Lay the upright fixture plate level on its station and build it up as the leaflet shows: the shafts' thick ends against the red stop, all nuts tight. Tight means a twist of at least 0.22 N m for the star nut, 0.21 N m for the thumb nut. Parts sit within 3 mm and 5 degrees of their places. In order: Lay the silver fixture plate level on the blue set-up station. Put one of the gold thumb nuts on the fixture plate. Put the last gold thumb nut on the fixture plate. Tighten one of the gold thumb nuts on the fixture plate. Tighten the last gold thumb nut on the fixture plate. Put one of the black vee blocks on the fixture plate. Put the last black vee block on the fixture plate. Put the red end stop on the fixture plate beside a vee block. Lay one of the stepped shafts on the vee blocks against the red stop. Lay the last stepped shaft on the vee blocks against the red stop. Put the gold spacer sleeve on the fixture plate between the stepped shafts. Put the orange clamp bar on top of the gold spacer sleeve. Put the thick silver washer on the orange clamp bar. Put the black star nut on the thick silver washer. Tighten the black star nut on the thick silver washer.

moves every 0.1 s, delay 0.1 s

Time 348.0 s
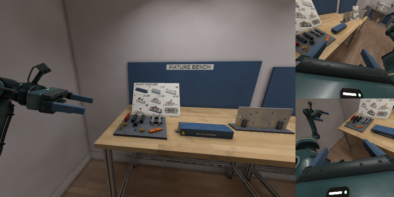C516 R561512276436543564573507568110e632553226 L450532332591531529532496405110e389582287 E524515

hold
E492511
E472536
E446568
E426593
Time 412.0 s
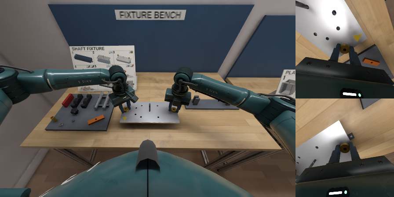C546 R537611334501600502592500461029e600565293 L473612333500600500413500450028e407543300 E500546

R499500497500558501500 L501500499500559500500e501496501
R499500497500558501500 L501500499500559500500
R499500497500558502500 L500500499500559500500
R498500498500554501500 L500500499501554500500
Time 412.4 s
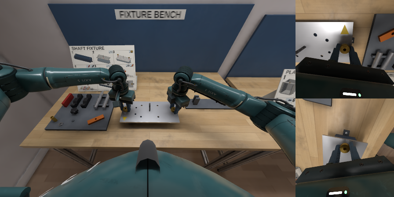C546 R537610334501600502529501404029e599568292 L473612333500600500406500535028e407542300 E500546

R498500498500534501500 L500500499501534500500
R498500498500512501500 L500500499500513500500
hold
hold
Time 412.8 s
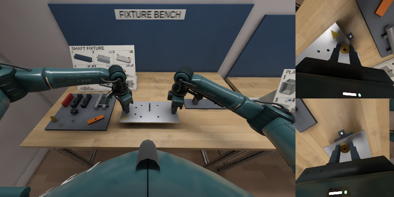C546 R537611334500600501477501403029e598571291 L473612333500600501436499577028e406542300 E500546

R500500500500500500500
hold
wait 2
R499500499500501500514 L500500499500501500515
R499500499500497500508 L500500499500497500509
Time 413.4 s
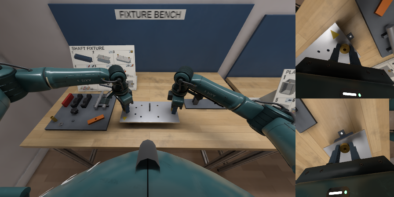C546 R537611334500600501476501403029e598571291 L473612333500600501437499578030e406542300 E500546

R498500499500476500500 L500500500500476500500
R499500500500454500500 L500500500500454500500
R500500500500444500500 L500500500500444500500
R501500500500442500500 L501500500500442500500
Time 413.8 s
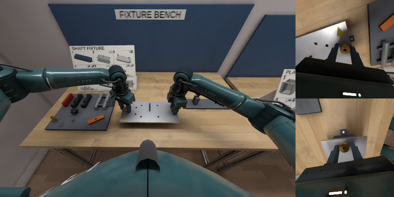C546 R537611333500600501521501402037e598570292 L473612333500600501410500543037e406542300 E500546

R500500499500442500500 L500500501500442500500
R500499500500442500500 L500500501500442500500
R500500500500442499500 L500500500500441500500e500500500
R500500500500442500500 L501500500500441499500
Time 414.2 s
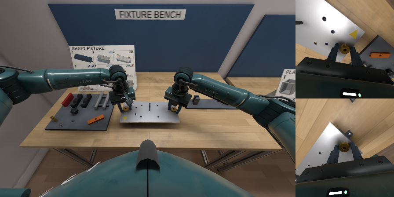C546 R537611333500600501583501444037e600566293 L473612333499600501405500468037e407544300 E500546

R501500500500441500500 L501500500500442499500
R501500500500441500500 L500500500500442500500
R499500500500442500500 L499500501500441500500
R500499501500442500500 L500500501500441500500
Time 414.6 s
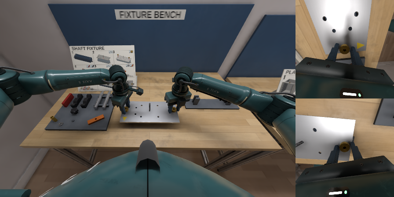C546 R537611333500600501592499538037e601562294 L473612333500600500475500403037e406545300 E500546

R500500500500442499500 L500500500500442500500
R500500500500442499500 L500500500500442500500e500500500
R500500500500441500500 L499500500500442500500
R500500500500441500500 L499500501501442500500
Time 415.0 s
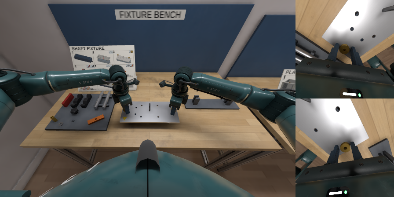C546 R537611333501600502530498595037e601559295 L473612334500600500558500419037e406546300 E500546

R500500500500442500500 L500501500501441500500
R500500500500442500500 L500500500500441500500
R501500500500442499500 L499500500500442499500
R500500500500442499500 L500500500500442499500
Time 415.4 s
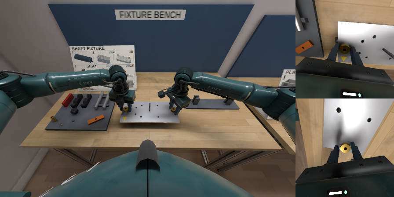C546 R537611333500600502446498584037e602557295 L473612334500600501600501493037e406548299 E500546

R500500500499442499500 L500500500500442500500e500501500
R500500500499442500500 L500500500500442500500
R500500500500441500500 L500500499500441500500
R500500500500441500500 L499500499500441500500
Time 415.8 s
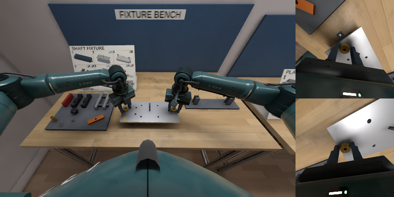C546 R537611333500600501403500523037e602554295 L473612334500600501577500564037e406549299 E500546

R500499500500442499500 L499500499500442500500
R500500500500446499463 L500500500500446499463
R500500500500465500500 L500500500500465500500
R500500500500490500500 L500500500500489500500
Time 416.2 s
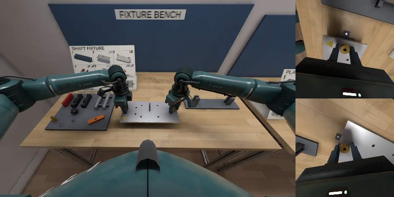C546 R537611333500600502419501442034e602552296 L473612333500600501502499600031e406551298 E500546

R499500500500520500500 L500500500500521500500
R499500500500545501500 L500500500500546500500e500494501
R499500500500557501500 L500500500500556500500
R499500500500559501500 L500500500500558501500
